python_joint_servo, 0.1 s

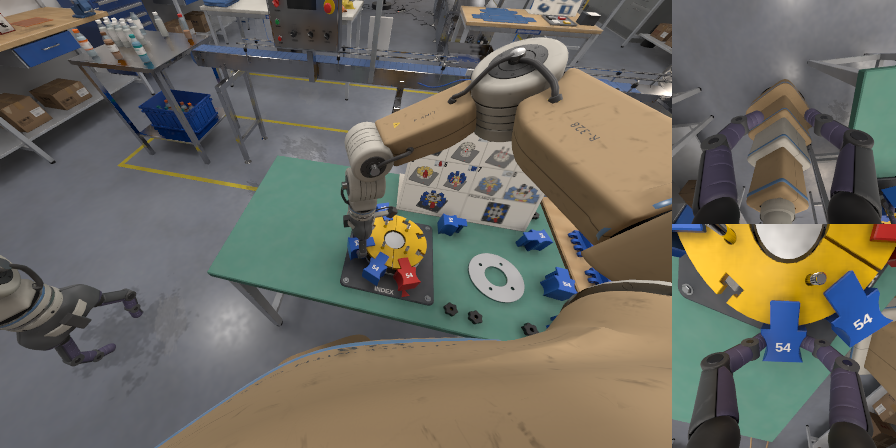R joints 94 15 -119 97 -64 0 -1, 370 -172 82, 0 -3 -100, -99 14 -1, 32, tips 0 -25 145, 0 23 146. L joints 107 58 -117 130 -75 -2 -55, 289 347 152, 0 0 -100, 83 -56 0, 47, tips 0 32 146, 0 -32 146. Torso joints 582. Base. Head -17 54. Camera 87 -20 621, 55 -17 -82, -30 -95 0
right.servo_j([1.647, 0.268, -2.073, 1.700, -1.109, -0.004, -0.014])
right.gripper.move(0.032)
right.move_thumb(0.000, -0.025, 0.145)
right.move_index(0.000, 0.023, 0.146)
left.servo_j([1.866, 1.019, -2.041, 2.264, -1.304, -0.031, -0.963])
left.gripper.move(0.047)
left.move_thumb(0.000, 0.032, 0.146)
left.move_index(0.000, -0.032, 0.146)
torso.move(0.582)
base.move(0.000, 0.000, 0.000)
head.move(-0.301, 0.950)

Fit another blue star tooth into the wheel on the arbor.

right.servo_j([1.644, 0.268, -2.073, 1.699, -1.106, -0.009, -0.014])
right.gripper.move(0.017)
right.move_thumb(0.000, -0.006, 0.138)
right.move_index(0.000, -0.005, 0.134)
left.gripper.move(0.048)
head.move(-0.299, 0.950)
